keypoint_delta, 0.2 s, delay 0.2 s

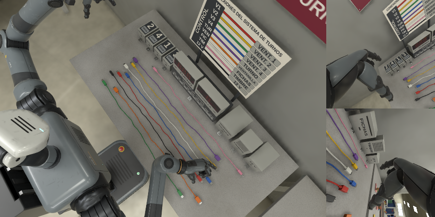R 193 1029 3, 50 68 -54, 85 -26 46, 71, tips 17 -13 122, 29 105 124, 6 44 75, -13 40 67. L -250 677 633, 0 100 0, -80 0 -60, 71, tips 17 13 122, 29 -105 124, 6 -44 75, -13 -41 67. Base. Camera 1982, 0 95 30, 100 0 0

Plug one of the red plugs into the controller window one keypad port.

R498509484470505499488507484t500500500i500500500m500500500r500500500 L500500500497500498504500503t500500500i500500500m500500499r500500500 B500500500
